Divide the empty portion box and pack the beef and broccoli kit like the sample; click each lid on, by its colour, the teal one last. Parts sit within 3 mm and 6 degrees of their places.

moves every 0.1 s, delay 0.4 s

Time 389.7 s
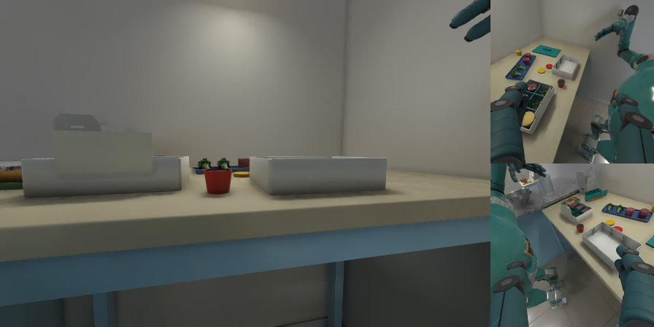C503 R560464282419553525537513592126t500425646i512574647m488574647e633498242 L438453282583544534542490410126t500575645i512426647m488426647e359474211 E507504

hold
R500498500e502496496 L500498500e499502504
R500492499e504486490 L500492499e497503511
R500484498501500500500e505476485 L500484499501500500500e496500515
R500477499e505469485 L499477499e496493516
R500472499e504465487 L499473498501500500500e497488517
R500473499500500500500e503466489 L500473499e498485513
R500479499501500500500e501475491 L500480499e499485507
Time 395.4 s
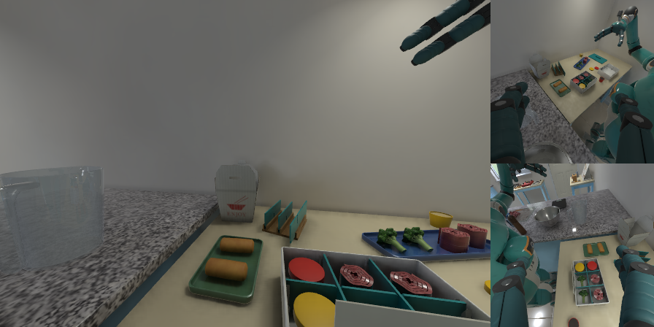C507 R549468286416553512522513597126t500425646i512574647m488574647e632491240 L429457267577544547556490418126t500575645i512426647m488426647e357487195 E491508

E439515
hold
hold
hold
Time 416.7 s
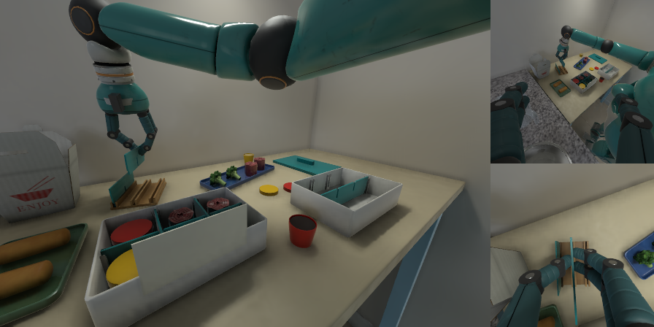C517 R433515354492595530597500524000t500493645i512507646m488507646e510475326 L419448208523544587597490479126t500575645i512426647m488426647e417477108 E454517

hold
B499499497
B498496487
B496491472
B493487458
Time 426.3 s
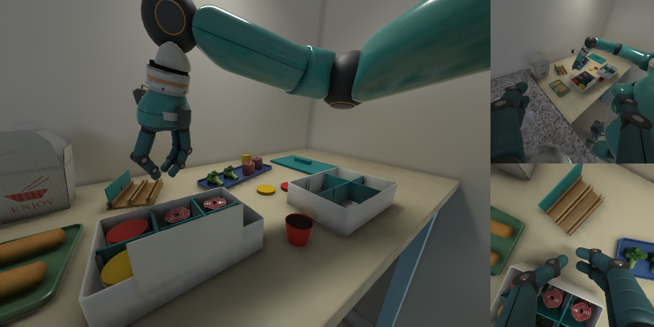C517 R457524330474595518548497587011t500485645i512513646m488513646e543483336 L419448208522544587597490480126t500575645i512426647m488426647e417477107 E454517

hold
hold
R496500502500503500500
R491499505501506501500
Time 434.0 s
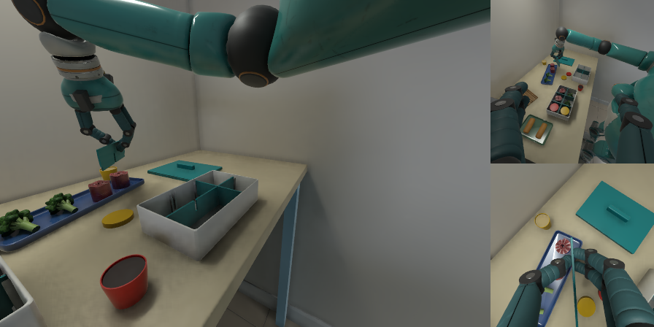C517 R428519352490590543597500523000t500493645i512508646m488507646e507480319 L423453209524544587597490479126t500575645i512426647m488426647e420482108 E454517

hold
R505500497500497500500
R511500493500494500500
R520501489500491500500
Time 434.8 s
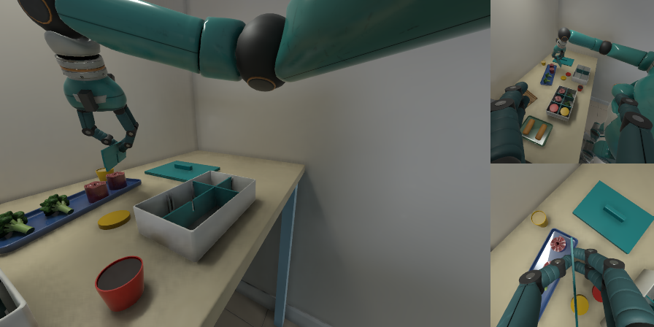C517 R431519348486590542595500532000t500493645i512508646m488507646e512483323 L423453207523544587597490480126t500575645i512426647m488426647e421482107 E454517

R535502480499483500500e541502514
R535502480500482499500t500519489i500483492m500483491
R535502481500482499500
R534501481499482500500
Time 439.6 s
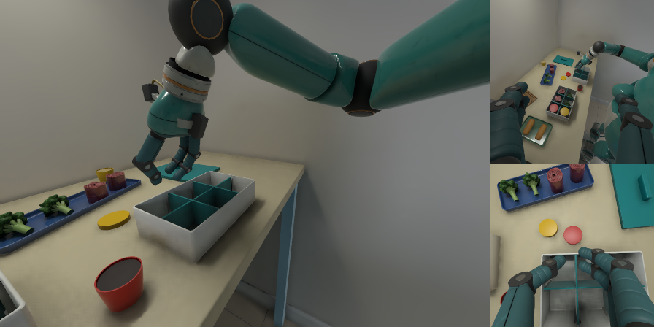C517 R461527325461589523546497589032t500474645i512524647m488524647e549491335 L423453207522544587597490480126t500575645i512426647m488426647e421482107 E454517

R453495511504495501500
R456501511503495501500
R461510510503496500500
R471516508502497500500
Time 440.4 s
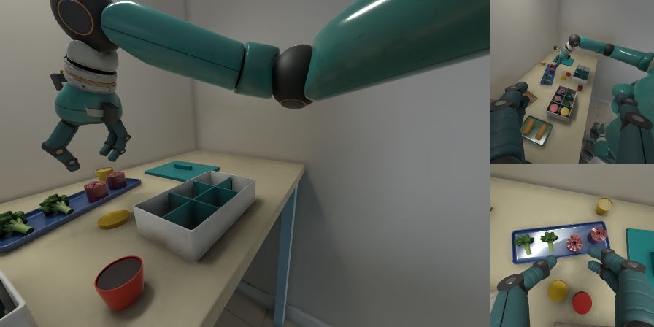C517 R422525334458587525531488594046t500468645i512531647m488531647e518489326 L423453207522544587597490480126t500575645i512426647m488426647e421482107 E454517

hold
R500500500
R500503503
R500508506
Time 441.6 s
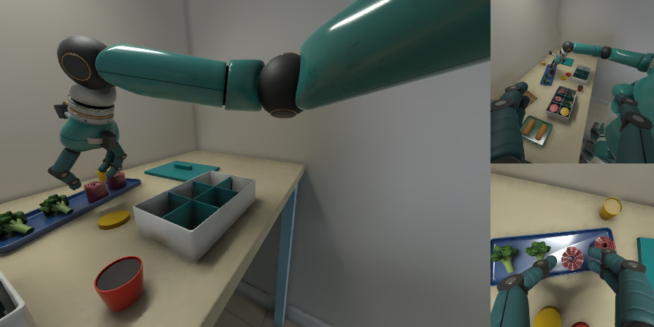C517 R417537340457587525530488594046t500468645i512531647m488531647e516493324 L423453207522544587597490480126t500575645i512426647m488426647e421482107 E454517

R500500500
hold
hold
R500501500
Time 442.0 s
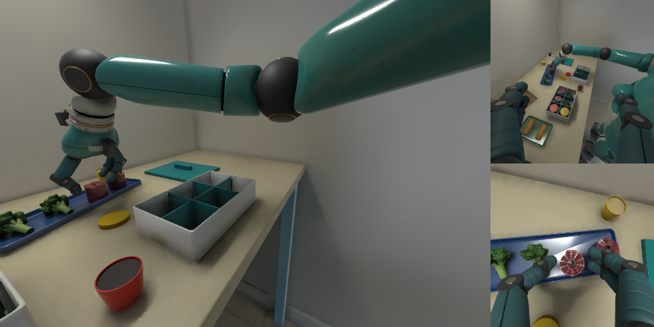C517 R417539340457586526531487594046t500468645i512531647m488531647e516494324 L423453207522544587597490480126t500575645i512426647m488426647e421482107 E454517

R500502500
hold
hold
Rt500504500i500496500m500496500
Rt500505500i500495500m500495500
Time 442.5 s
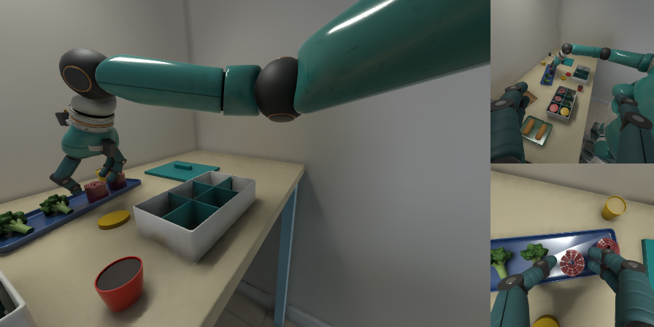C517 R416539340457587526531487594046t500468645i512531647m488531647e516494324 L423453207522544587597490480126t500575645i512426647m488426647e421482107 E454517

Ri500495500m500495500
Rt500505500i500495500m500495500
Rt500505500i500495500m500495500
Rt500501500i500499500m500499500
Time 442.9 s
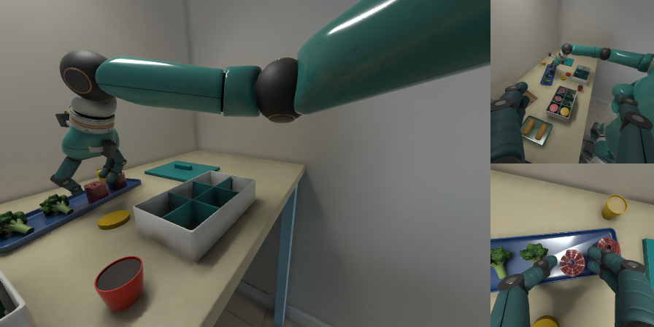C517 R416539340457587526531487594041t500471645i512529647m488528647e516494324 L423453207522544587597490480126t500575645i512426647m488426647e421482107 E454517

Rt500502499i500499499m500497499
hold
Rt500504499i500498500m500495499
Rm500496499
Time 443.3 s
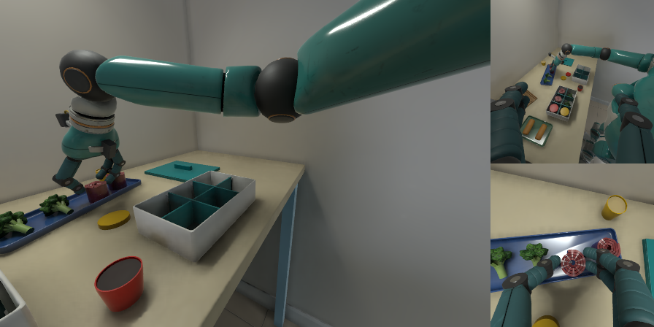C517 R416539340457587526530487594034t500474646i512524647m488526647e516494324 L423453207522544587597490480126t500575645i512426647m488426647e421482107 E454517

hold
R500498500
R500491500
R500481500
R502469500
R505461498500498500500
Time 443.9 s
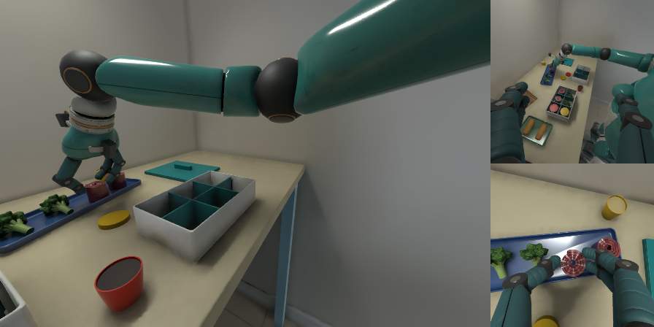C517 R416539340457587526530487594033t500474645i512522646m488526647e516494324 L423453207522544587597490480126t500575645i512426647m488426647e421482107 E454517

R518462492500494500500
R532471486500489500500e531488518
R544485481500486500500
R550496478500484499500
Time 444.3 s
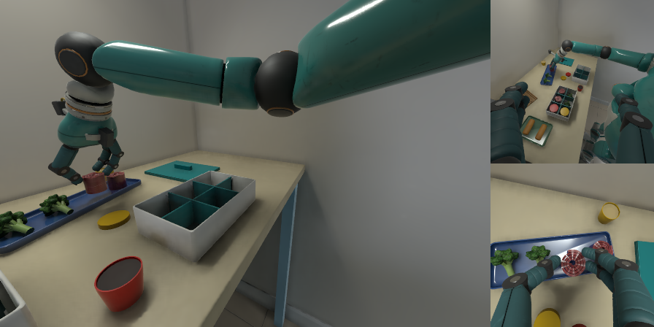C517 R417529340457586525530487594032t500474645i512522646m488526647e516489325 L423453207522544587597490480126t500575645i512426647m488426647e421482107 E454517

R553502476500482499500
R552502476500482500500
R552503476500482500500
R551502476499482499500e552495504
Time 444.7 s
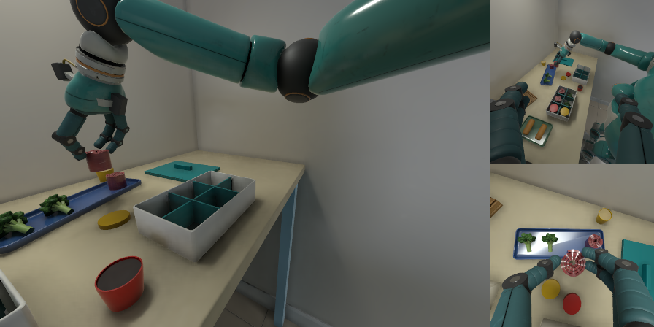C517 R431519333453586518514487598032t500474645i512522646m488526647e533487333 L423453207523544587597490480126t500575645i512426647m488426647e421482107 E454517

R551502476499482499500e551491501
R551503476499482499500
R550506476499482499500
R544505479500484500500
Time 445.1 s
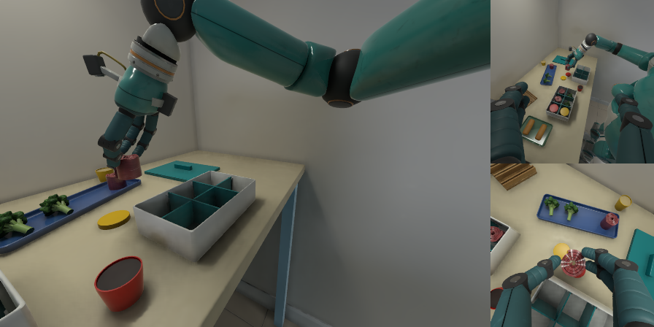C517 R453520322450586506488486598032t500474645i512522646m488526647e555487336 L423453207523544587597490480126t500575645i512426647m488426647e421482107 E454517

R533508485500488500500
R520510490499493500500
R509508495499497499500
hold
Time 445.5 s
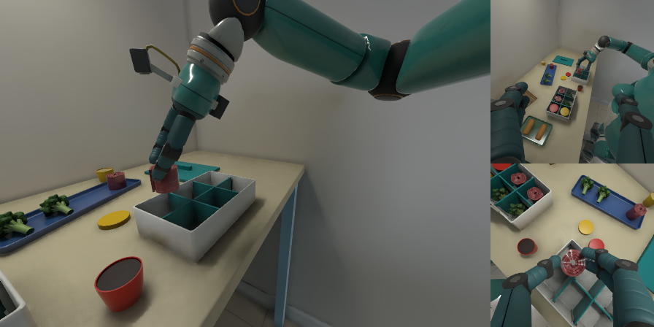C517 R474521312450587493463487592032t500474645i512522646m488526647e576483334 L423453207523544587597490480126t500575645i512426647m488426647e421482107 E454517

hold
hold
R498507500500499500500
R497514499
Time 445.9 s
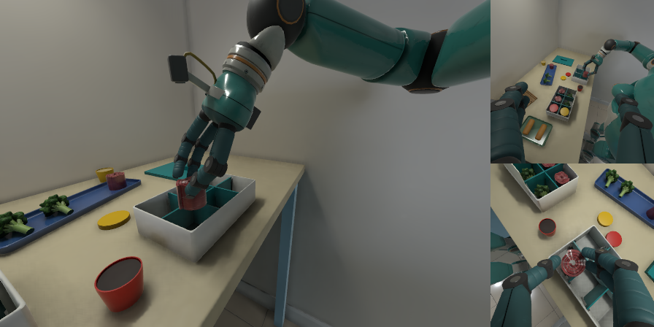C517 R481524308451587488455487589032t500474645i512522646m488526647e582482332 L423453207522544587597490480126t500575645i512426647m488426647e421482107 E454517

R497518499500500501500
R499517500
R500516500
R500515500
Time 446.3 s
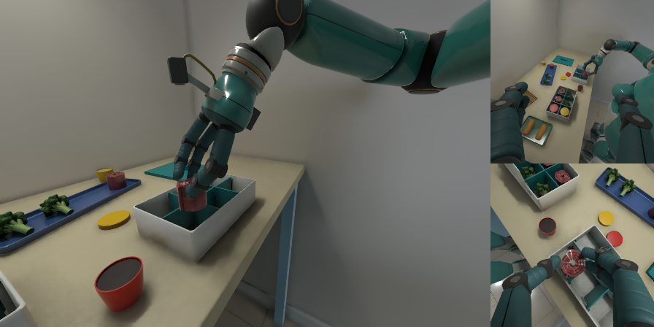C517 R481526308452587487454488588032t500474645i512522646m488526647e581484332 L423453207522544587597490480126t500575645i512426647m488426647e421482107 E454517

R500509500
R500503500
hold
hold
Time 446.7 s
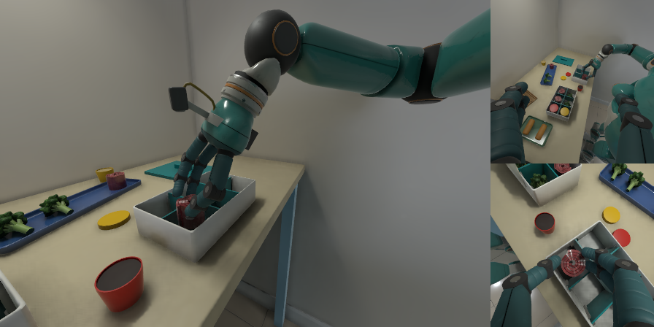C517 R480533308451586488455487588032t500474645i512522646m488526647e581488332 L423453207522544587597490480126t500575645i512426647m488426647e421482106 E454517

Rt500501500m500498500
Rt500501500m500499500
Rt500499500i500502500m500502500
Rt500497500i500503500m500502500
Rt500498500
Ri500504500
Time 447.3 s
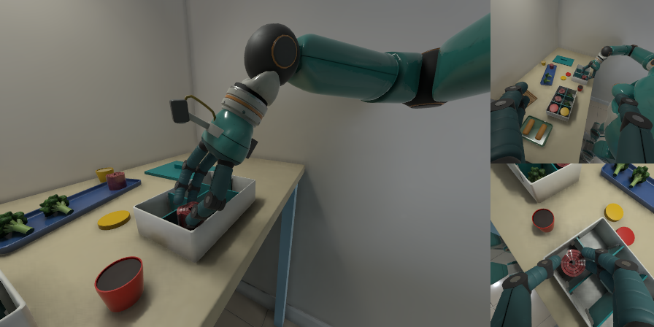C517 R480535308451586488455487588033t500474645i512522646m488526647e581488332 L423453207522544587597490480126t500575645i512426647m488426647e421482107 E454517

hold
hold
R500493501m500499500
R498485502501501500500t500496500i500505500m500503500
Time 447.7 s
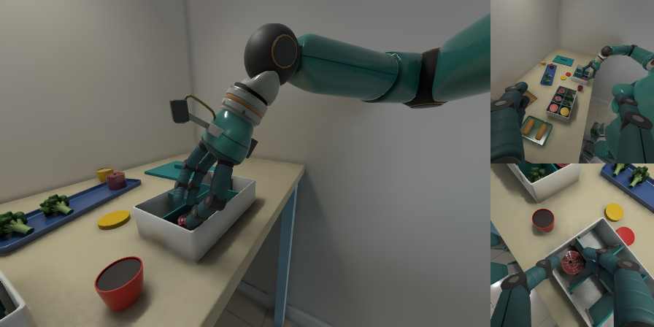C517 R480535308451586488455487588038t500472645i512525646m488528647e581488332 L423453207522544587597490480126t500575645i512426647m488426647e421482107 E454517

R487481510501504501500
R476482518500506502500
R466487525499509503500
R461493529499511503500
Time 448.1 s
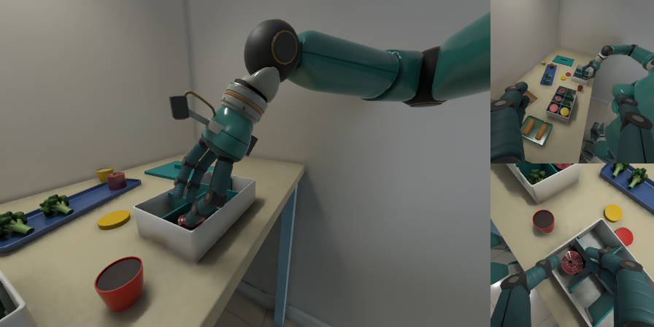C517 R480532308451586488455486588040t500471646i512528646m488528647e581487332 L423453207522544587597490480126t500575645i512426647m488426647e421482106 E454517

R459496531500511504500
R459496531500511504500e469506503
R459496532500512504500
R459496531500512504500
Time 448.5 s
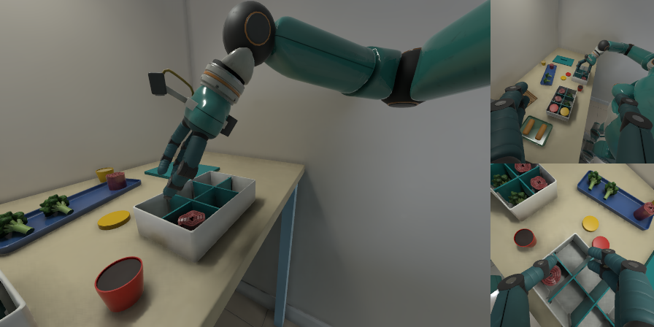C517 R467526318447584494467486593046t500468645i512532646m488531647e570489334 L423453207522544587597490480126t500575645i512426647m488426647e421482107 E454517

R459496531500511504500
R459496531501511504500
R460497530501511504500
R460500529500511504500
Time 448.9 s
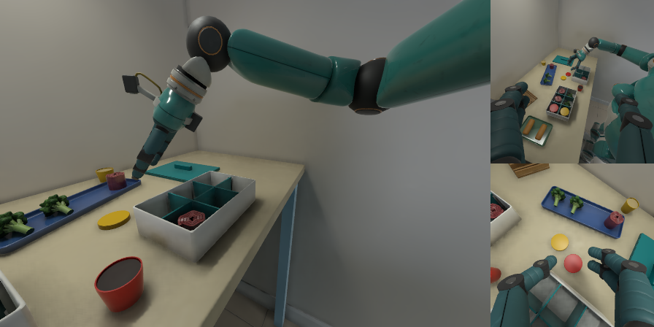C517 R449525332442582503484485598046t500468645i512532646m488531647e556492335 L423453207522544587597490480126t500575645i512426647m488426647e421482107 E454517

R463508525500510504500
R467514521500508503500
R476517514
R486514507501502501500e488503496
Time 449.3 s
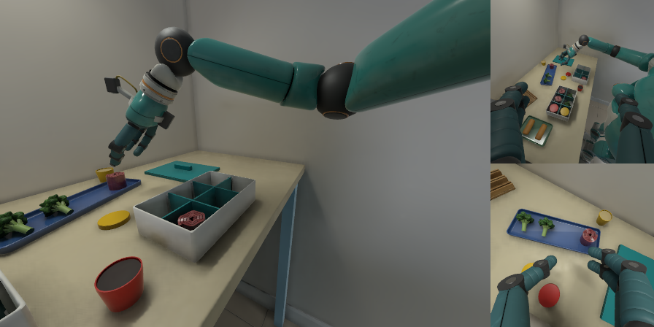C517 R432524345439578512500485599046t500468645i512532646m488531647e540493333 L423453207522544587597490480126t500575645i512426647m488426647e421482107 E454517

R495510503
hold
R500500500
hold
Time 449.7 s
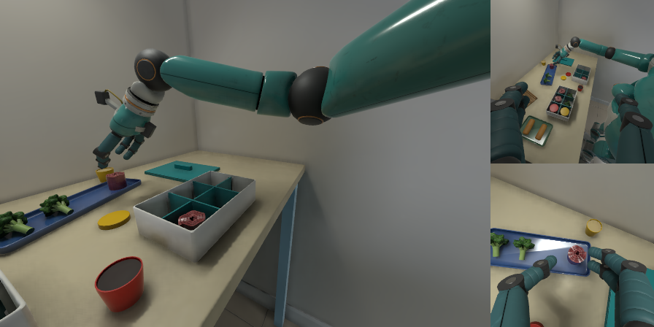C517 R422530352439577517508485599046t500468645i512532646m488531647e530495330 L423453207522544587597490480126t500575645i512426647m488426647e421482107 E454517

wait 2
R498505504
R496510507
R494515508
R492516508
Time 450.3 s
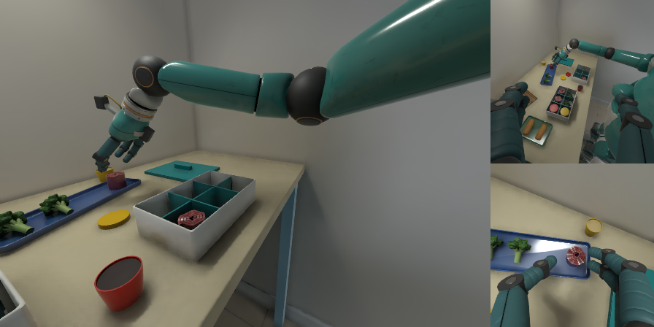C517 R421531352438577518509484598046t500468645i512532646m488531647e530495330 L423453207522544587597490480126t500575645i512426647m488426647e421482107 E454517

R491514505
R492510503
R495505501
hold
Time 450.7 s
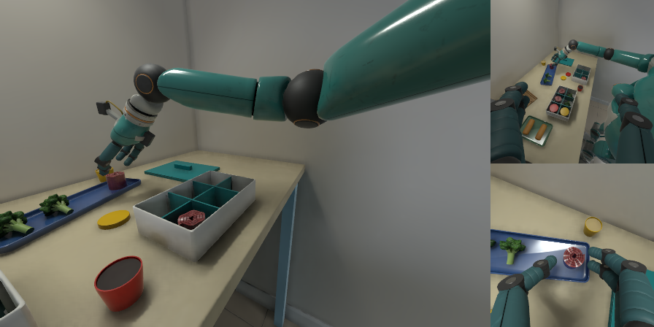C517 R419535355438577517509485598046t500468645i512532646m488531647e527497328 L423453207522544587597490480126t500575645i512426647m488426647e421482107 E454517

R500500500
hold
hold
hold
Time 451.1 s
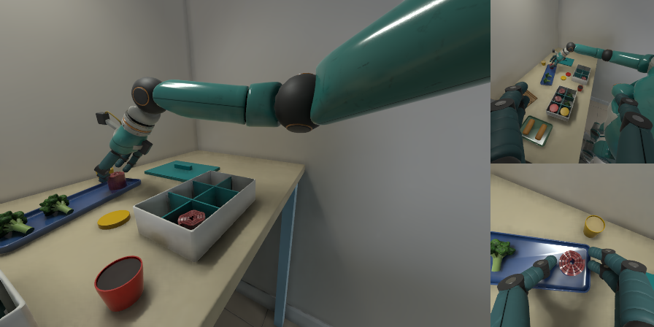C517 R417539356438577517508484598046t500468645i512532646m488531647e525498327 L423453207522544587597490480126t500575645i512426647m488426647e421482107 E454517

R499501500
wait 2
Rt500504500i500496500m500495500
Rt500505500i500490500m500494500
Rt500505500i500494500m500494500
Rt500505500i500495500m500494500
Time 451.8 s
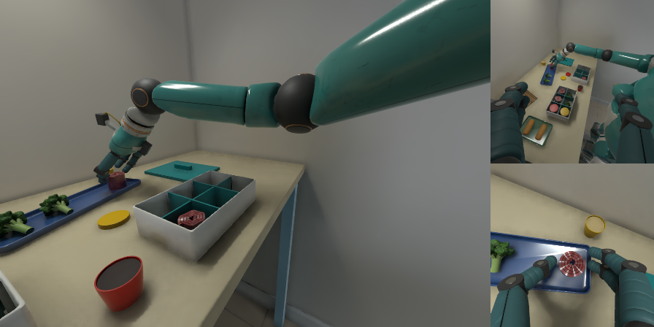C517 R416539356438577518509484598046t500468645i512532646m488531647e524499327 L423453207522544587597490480126t500575645i512426647m488426647e421482107 E454517

Rt500502499i500499500m500498499
Rt500503499m500497499
hold
Rt500504500i500498500m500495499
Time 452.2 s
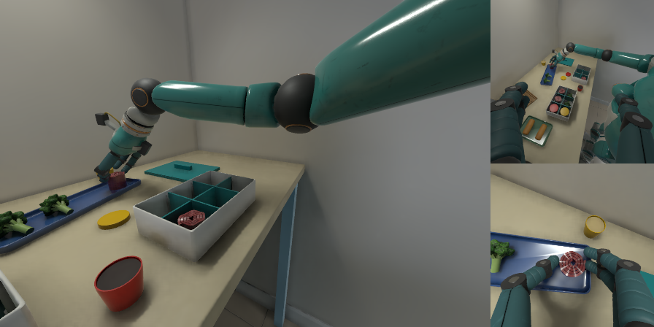C517 R416539356438577518509484598036t500472646i512525646m488526647e524498327 L423453207522544587597490480126t500575645i512426647m488426647e421482107 E454517

hold
hold
hold
R500491500
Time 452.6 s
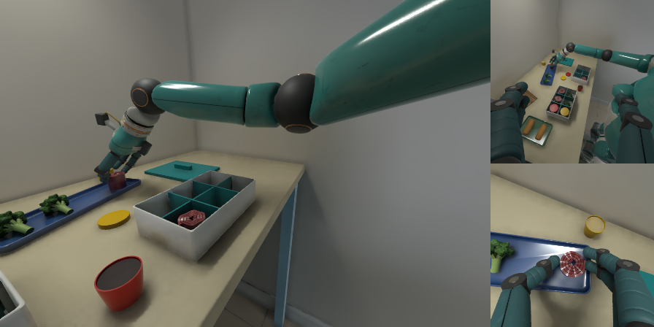C517 R416539356438577518508484598035t500473645i512524646m488526647e524498327 L423453207522544587597490480126t500575645i512426647m488426647e421482107 E454517

R501481500
R501469500
R505463499500499500500
R515462494500496500500
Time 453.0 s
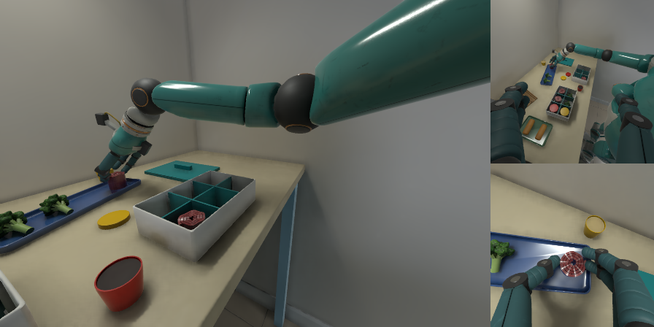C517 R417538356438577517508484598034t500473646i512522646m488526647e524498327 L423453207522544587597490480126t500575645i512426647m488426647e421482107 E454517

R528469488500494500500e530487514
R540484483500492500500
R547495479500490500500
R550501478499490500500
